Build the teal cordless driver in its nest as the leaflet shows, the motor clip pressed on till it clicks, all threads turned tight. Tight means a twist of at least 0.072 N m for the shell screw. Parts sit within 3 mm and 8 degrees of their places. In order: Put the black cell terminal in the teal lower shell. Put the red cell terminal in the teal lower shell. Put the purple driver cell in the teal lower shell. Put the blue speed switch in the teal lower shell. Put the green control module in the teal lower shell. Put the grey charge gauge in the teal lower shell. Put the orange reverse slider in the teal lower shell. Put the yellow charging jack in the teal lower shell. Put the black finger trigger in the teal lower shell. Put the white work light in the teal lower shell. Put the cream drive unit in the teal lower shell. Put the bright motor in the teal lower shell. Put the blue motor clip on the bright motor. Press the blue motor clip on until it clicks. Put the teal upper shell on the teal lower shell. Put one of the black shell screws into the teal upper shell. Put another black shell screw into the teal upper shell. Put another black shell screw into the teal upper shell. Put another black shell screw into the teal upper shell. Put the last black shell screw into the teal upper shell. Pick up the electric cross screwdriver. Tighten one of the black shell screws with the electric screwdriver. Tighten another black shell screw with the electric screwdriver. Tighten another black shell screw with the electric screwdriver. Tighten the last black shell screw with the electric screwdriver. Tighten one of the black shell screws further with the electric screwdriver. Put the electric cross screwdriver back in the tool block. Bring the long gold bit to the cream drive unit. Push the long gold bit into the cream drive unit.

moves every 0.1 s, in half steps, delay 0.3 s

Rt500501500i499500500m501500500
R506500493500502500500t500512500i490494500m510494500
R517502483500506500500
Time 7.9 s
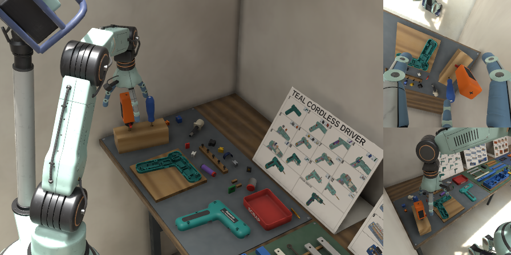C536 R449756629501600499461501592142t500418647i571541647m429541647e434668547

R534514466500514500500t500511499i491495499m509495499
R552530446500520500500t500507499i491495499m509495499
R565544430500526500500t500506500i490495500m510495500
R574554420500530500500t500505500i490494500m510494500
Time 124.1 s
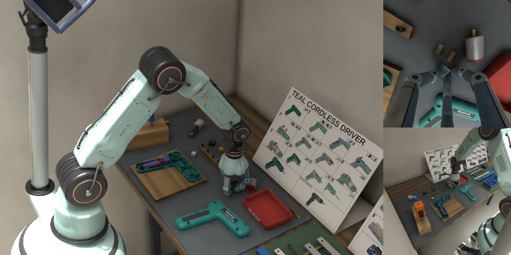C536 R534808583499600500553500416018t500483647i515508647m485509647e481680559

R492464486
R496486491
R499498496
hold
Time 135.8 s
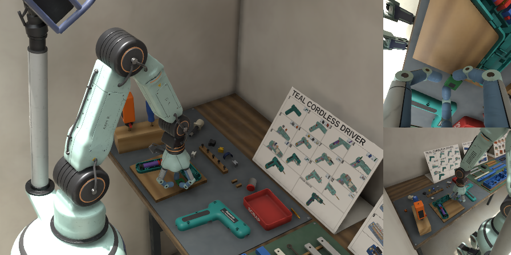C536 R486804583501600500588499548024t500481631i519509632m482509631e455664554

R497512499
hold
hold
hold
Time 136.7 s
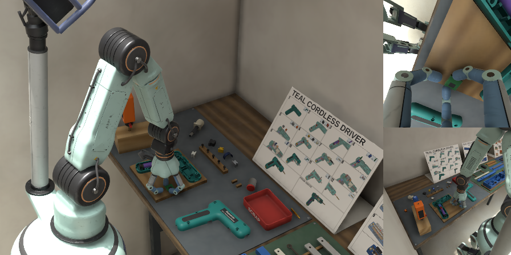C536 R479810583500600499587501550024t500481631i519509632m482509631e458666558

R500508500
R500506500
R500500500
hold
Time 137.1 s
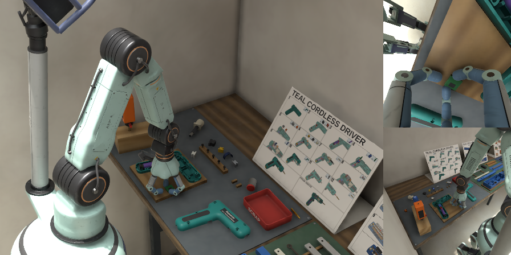C536 R479811583500600499587501550024t500481631i519509632m482509631e458666559

hold
hold
hold
hold
hold
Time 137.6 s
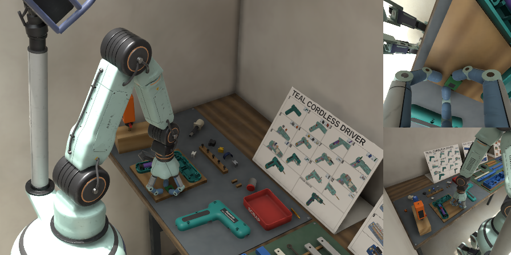C536 R479811583500600499587501550024t500481631i519509632m482509631e459666559

hold
Rt500498501i498501499m502501499
Rt500495502i502503501m498503501
Rt500493502i504505501m495504501
Rt500494501i505505501m495504501
R502500499t500495501m496504501
Rt500496501i504503501m497503501
hold
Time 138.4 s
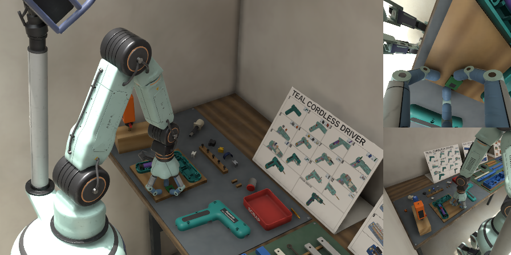C536 R479811583500600499587500550032t500476632i521511632m479511632e458666559

hold
hold
Ri501501501
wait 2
R500492500502494499500t500503499i497498499m503498499
R502484499502484499500t500511495i487492493m513492493
R506480498503468501500t500517491i479488486m521488486
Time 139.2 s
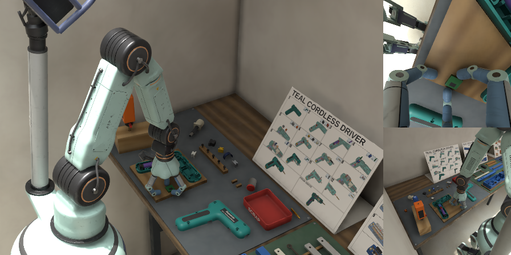C536 R480810582500600499587501550040t500472633i524514632m476514632e458666559

R508482499505452502500t500517491i479488485m521488485
R508488499505454502500t500495504i507504506m493504506
R504494499503476501500t500489508m487508510
R500498500500492500500m487508510
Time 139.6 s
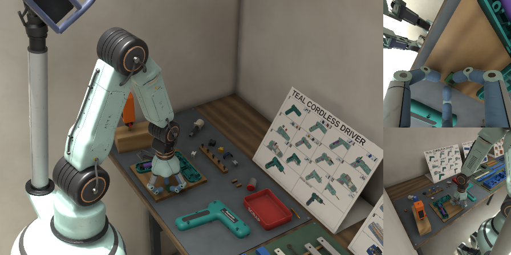C536 R480808582500600501579500561017t500482628i514508627m487508627e456665557

hold
hold
R502498499500492500500
R504496499502482499500
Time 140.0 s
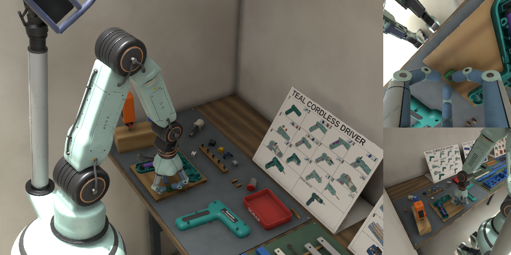C536 R481806582498600503565499576027t500478632i518511632m482510631e456664555

R506494498504468500500
R507492497504454500500
R509492496506444500500
R512492498508438499500
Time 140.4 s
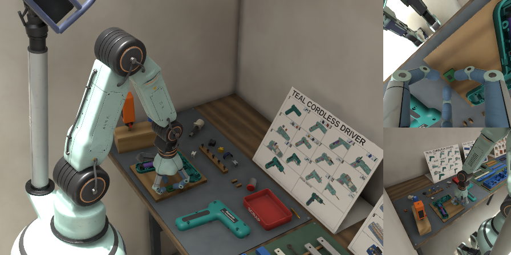C536 R481805582498600503559498580031t500476633i520512633m480511632e455664554

R512492498507436497500
R510492498507434497500
R510492498509436496500
R512494498509438496500
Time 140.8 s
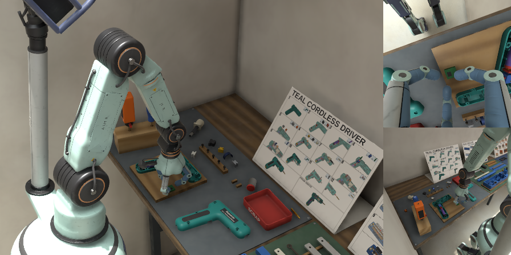C536 R483804582496600507524494597031t500476633i520512633m480511632e455663552

R509496496507446497500
R506500498507456495500
R504504500505468496500
R503506501504480499500
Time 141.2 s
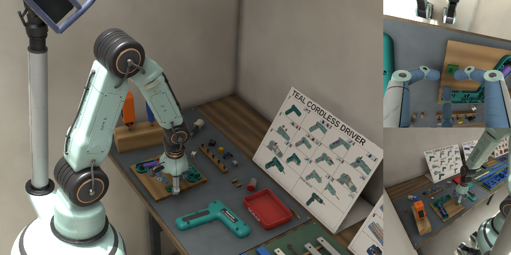C536 R486802581494599511476487596031t500476633i520512633m480511632e455663551

R500504500502490499500
R500502500
hold
hold
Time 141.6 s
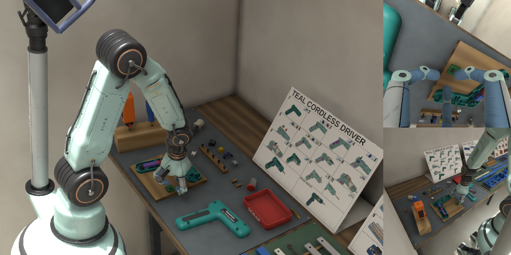C536 R487803581492599514453484587031t500476633i520512633m480511632e457663551

R497504499503500501500
R497510497506500504500
R494518496512500508500
R494524496517500511500
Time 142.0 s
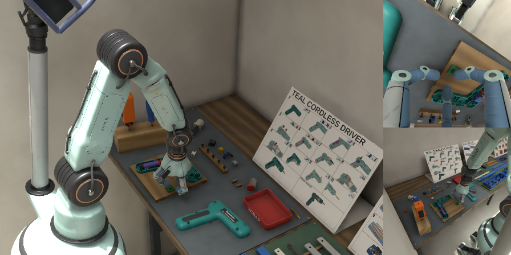C536 R486803581492599514451484586031t500476633i520512633m480511632e457663551

R495524498516500509500
R497522499510500505500
R497516499505500502500
R499510498
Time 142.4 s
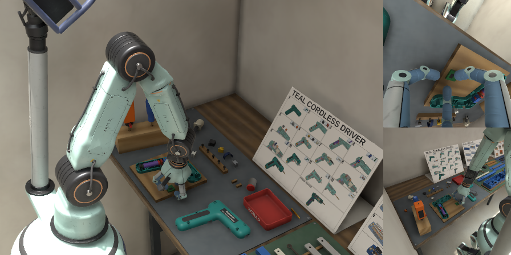C536 R485807581486596523453473584031t500476633i520512633m480511632e462666551

hold
R500502500
hold
hold
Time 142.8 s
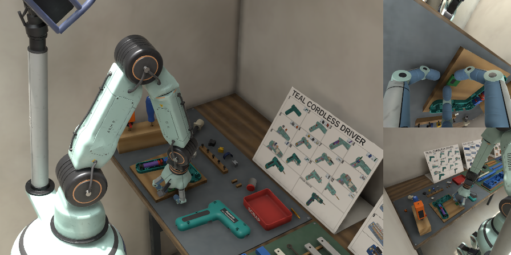C536 R485810581485595527453469583031t500476633i520512633m480511632e467668552

hold
R500502500
R500504500
R500506500
R500508500
R500500500
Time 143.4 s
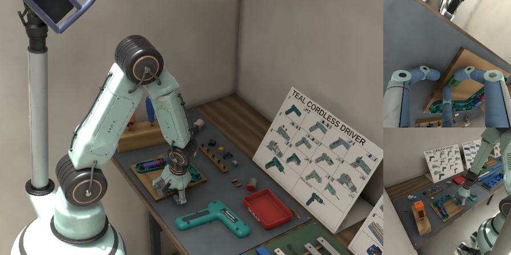C536 R484811581485595527453469583031t500476633i520512633m480511632e467668552

Rm499500501
hold
hold
hold
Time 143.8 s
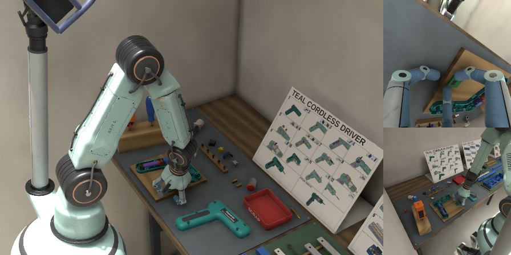C536 R485811581485595527453469583031t500476633i521512632m480512632e468669553

hold
Rt500502499i498499500m501499500
Rt500503499i497498499m503498499
Rt500504498i496497498m505497498
Ri496497498
Rt500502499m505498498
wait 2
R500500500
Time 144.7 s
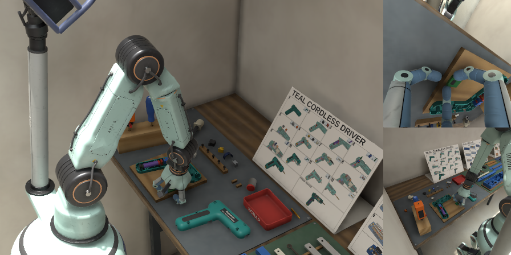C536 R484811581485595527453469583026t500480631i520510632m481510632e468669553

hold
hold
hold
hold
hold
hold
hold
hold
hold
hold
R500502500
hold
R500500500
hold
hold
hold
hold
hold
hold
hold
hold
hold
hold
hold
hold
R500502500
hold
R500500500
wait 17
R500498500
R500494500
R500492500
R500492500
R500494500
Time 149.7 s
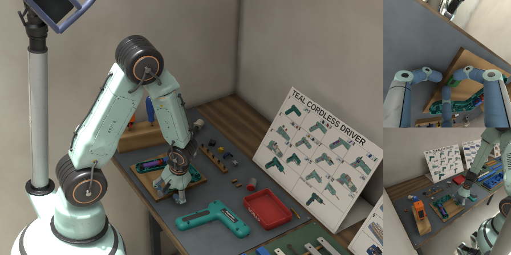C536 R484810581485595527453469583026t500481631i520509632m481509632e467669553

R500494500
hold
hold
hold
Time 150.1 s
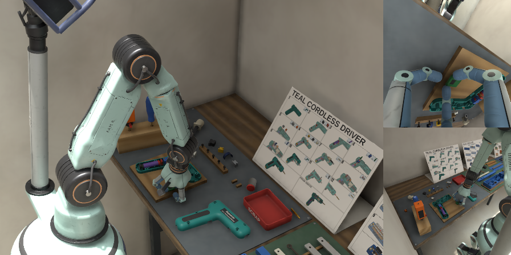C536 R484809581485595527453469583026t500481631i520509632m481509632e466668552

R500498500494500496500
R497494499486500492500
R493490498479500489500
R492488497473498485500
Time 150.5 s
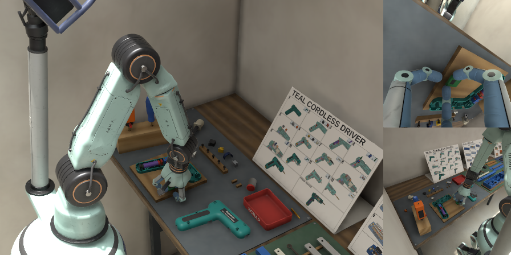C536 R484809581485595526453470583026t500481631i520509632m481509632e465667552

R492486497469498482500
R493486498469500482500
R493488498468500482500
R493490498462498480500
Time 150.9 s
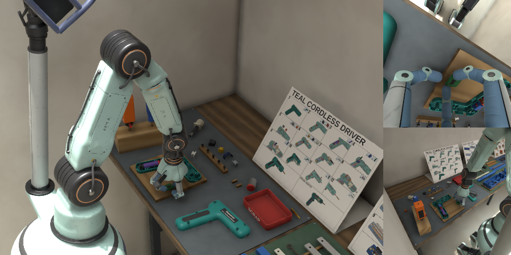C536 R483806579494599509450489586026t500481631i520509632m481509632e459665553

R494490502457500476500
R497492508453500471500
R495494510453500471500
R494496511454500470500
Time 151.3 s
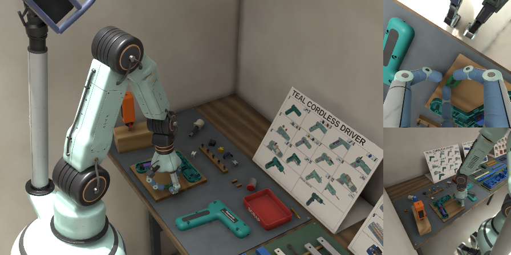C536 R482804578509598483449519584026t500481631i520509632m481509632e454664556

R493498509454500470500
R493498509453500471500
R495498510453502473500
R495498510453502473500
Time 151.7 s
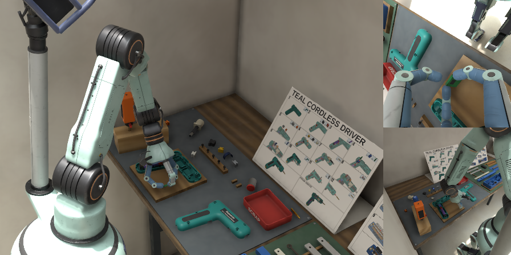C536 R482802580530582451458557570026t500481631i520509632m481509632e453670572

R494498507456500474500
R496502506464500479500
R497508503472500483500
R498510501483500489500
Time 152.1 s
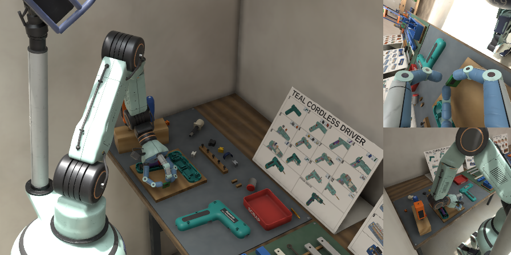C536 R481800582543552427473585545026t500481631i520509632m481509632e452684593

R500508500
R500504500
hold
hold
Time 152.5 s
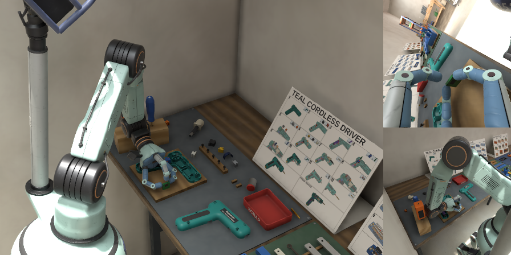C536 R480801582548534419483594529026t500481631i520509632m481509632e451697604

hold
R501500497
hold
R502500499498500501500
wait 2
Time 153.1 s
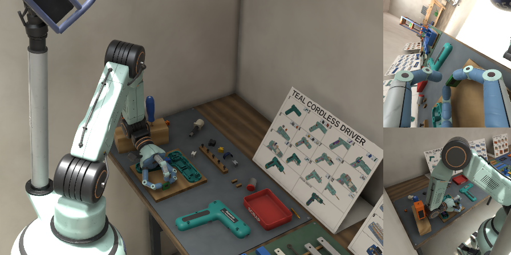C536 R481802582548534419483594529026t500481631i520509632m481509632e451697604

hold
R500502500
R500504500
R500504500
R500504500
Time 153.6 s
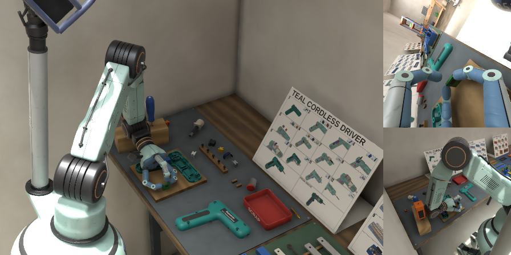C536 R481802582548534419483594529026t500481631i520509632m481509632e451698605

R500506500
R500506500
R500506500
hold
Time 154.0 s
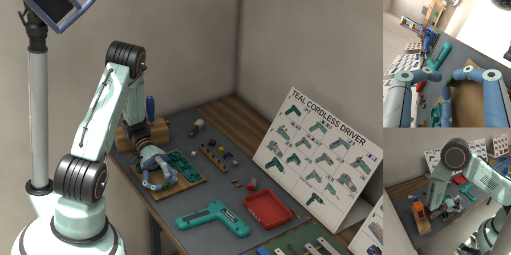C536 R481803582548533419483594529026t500481631i520509632m481509632e451698605

R500500500
hold
hold
hold
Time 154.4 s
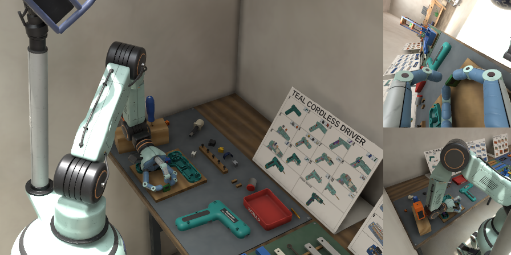C536 R481803582548533419483594529025t500481631i520509632m481509632e452699606

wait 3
Rt500499500i496500498m503500498
Rt500496501i500502500m500502500
Rt500493501i503504500m497504500
Rt500493502m496504501
Rt500496501i503503501
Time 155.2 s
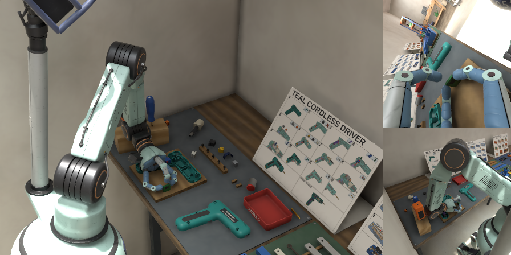C536 R481803582548534419483594529026t500480631i520509632m481509632e452699605

hold
hold
hold
hold
R499496503
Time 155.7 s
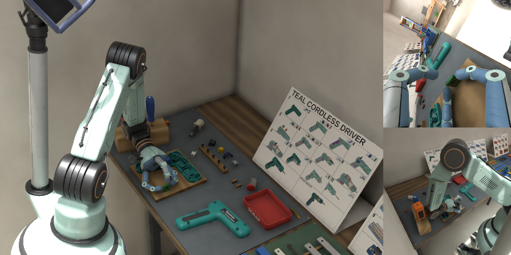C536 R481803582548534419483594529037t500473633i523513633m477513633e452699605

R496492506
R494484507503500501500
R495476508508500503500
R497468508514500508500
R496464506519500512500
R496466501530500516500
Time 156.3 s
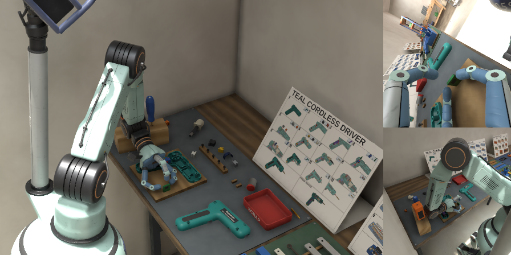C536 R480801583548534419482594529037t500473633i523513633m477513633e451697604

R499470498541500523500
R504478494549500528500
R507486491553500531500
R506490489555500532500
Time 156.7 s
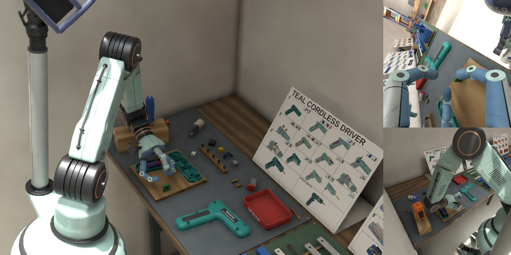C536 R479795584544550426474586543037t500473633i523513633m477513633e449684594

R505492490553500533500
R505492490553500533500
R507492491553500531500
R508494493543500524500
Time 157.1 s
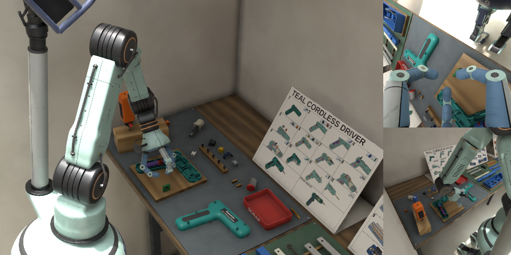C536 R480792583529583453458556572037t500473633i523513633m477513633e449666568

R507496495535500519500
R503498497525498514500
R501498497514498510500
hold
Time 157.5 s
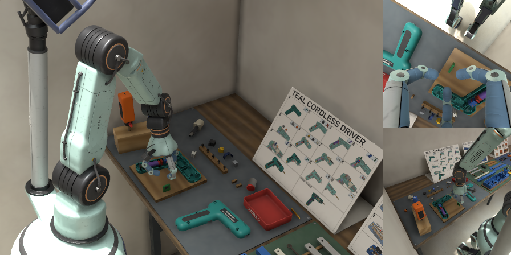C536 R480791582508599487450515585037t500473633i523513633m477513633e445659548

R500500500503500501500
hold
hold
hold
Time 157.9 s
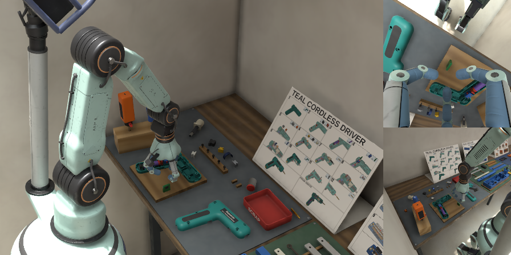C536 R481791582501600500449500586037t500473633i523513633m477513633e443658544

Rt500493505i506503505m494503505
Rt500478514i520512514m480512514
Rt500458515i533519515m467519515
Rt500456509i537522509m463522509
Rt500469501
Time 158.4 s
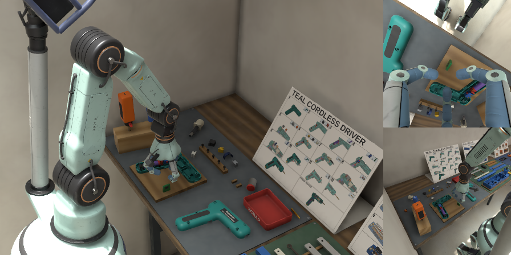C536 R481791582501600501449500586040t500472634i524514634m476514634e443658544

Rt500483498i518510498m483510498
Rt500493498
hold
Rt500499499i502501499m498501499
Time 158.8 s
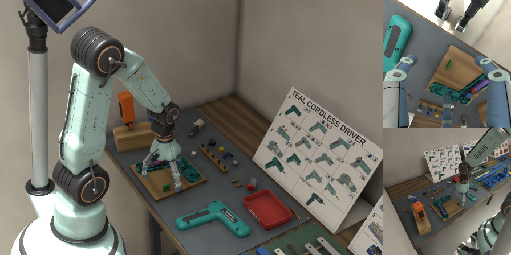C536 R481791582501600500449500586130t500425649i562536649m438536649e443658544

Rt500505502i496498502m504497502
Rt500506502m504497502
Rt500506502m504497502
Rt500506502i496497502m505498502
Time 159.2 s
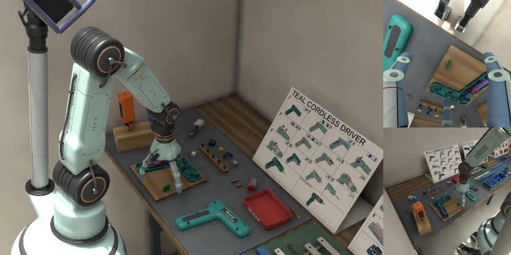C536 R481791582501600500449500586142t500418647i571541647m430541647e443658544

Rt500506502i496497502m505498502
Rt500506502i496497502m505498502
Rt500506502i495498502m504497502
Rt500506501i495498501m504497501
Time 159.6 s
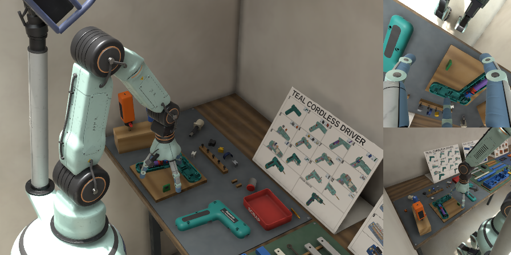C536 R481791582501600500449500586136t500425649i567539649m434538649e443658544

Rt500506501i495498501m504497501
Rt500506501i496497501m505497501
Rt500506501i496497501m505497501
Rt500506501i496497501
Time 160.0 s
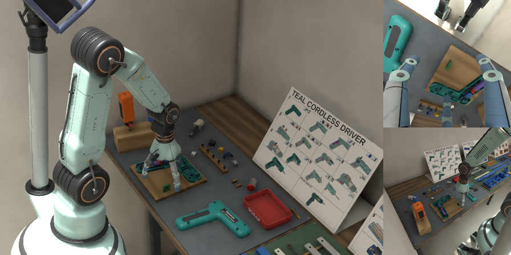C536 R481791582501600500449500586123t500433651i562536651m439535651e443658544

Rt500506501i495497501m505497501
Rt500506501i495498501m505497501
Rt500506501i495498501
Rt500506501i495497501m505497501
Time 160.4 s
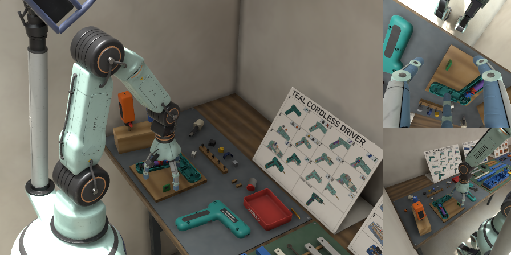C536 R481791582501600500449500586110t500440653i557533652m445532652e443658544

Rt500506501i496497501m505497501
Rt500506500i496497500
Rt500506500i495497500m505497500
Rt500507500i495497500m505497500
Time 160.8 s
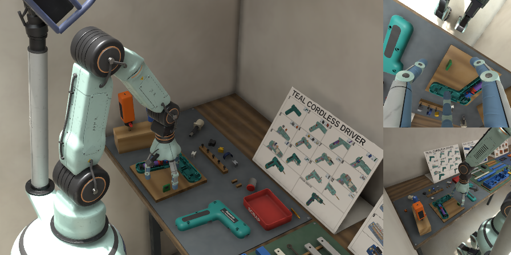C536 R481791582501600500449500586097t500447654i551530653m450529653e443658544

Rt500507500i495498500m505497500
Rt500507499i495498500m505497500
Rt500507499i495497500m505497500
Rt500506499i496497500m505497500
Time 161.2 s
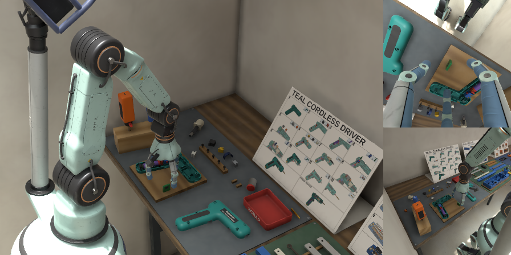C536 R481791582501600500449500586084t500455654i546526654m456525654e443658544

Rt500506499i496497500m505498500
Rt500505499i495497500m505498500
Rt500504499m505497500
Rt500503499i495497500m504497500
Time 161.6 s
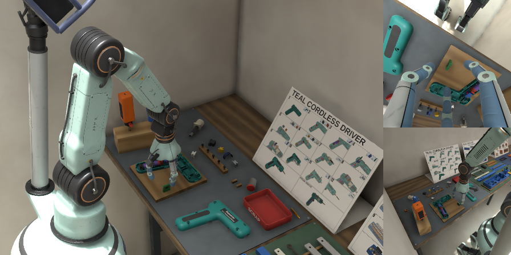C536 R481791582501600500449500586069t500464653i541523654m461522654e443658544

Rt500503499i495497500m504497500
Rm504498500
Rt500503499i495498500
Ri496498500
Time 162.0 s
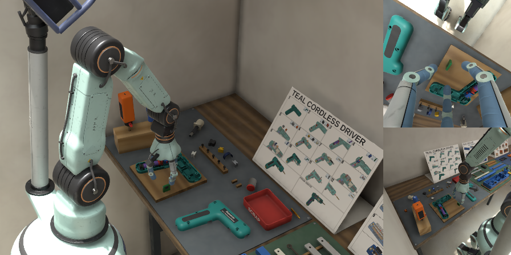C536 R481791582501600500449500586058t500469652i536521654m466519654e443658544

Rt500506498i491495498m506496498
R500494500500506500500t500507496i488493493m512493493
R500486500500514500500
R500486500500528500500
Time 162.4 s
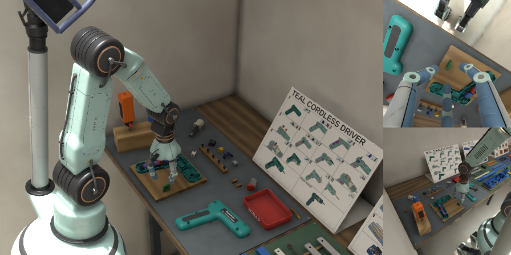C536 R481791582501600500449500586049t500472651i531518654m470518654e443658544

R497490499501546502500
R497494499501560502500m500500499
R499500498498570501500
R499504498498574501500
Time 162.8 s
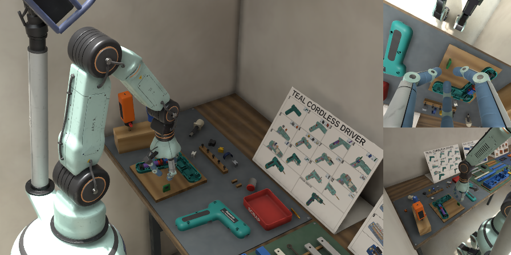C536 R481789582501600500459500591026t500479647i519511647m482511647e442658543

R497504499500576500500
R497504499501576502500
R497504499501576502500
R499504498500578500500
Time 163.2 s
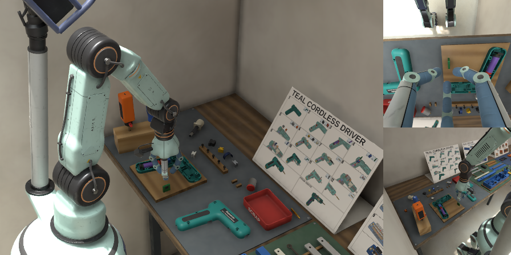C536 R480788581500600500509500600026t500479647i518511647m482510646e441658542

R497504499500578500500
R497504499500576500500
R497506499500576500500
R497506499500578500500
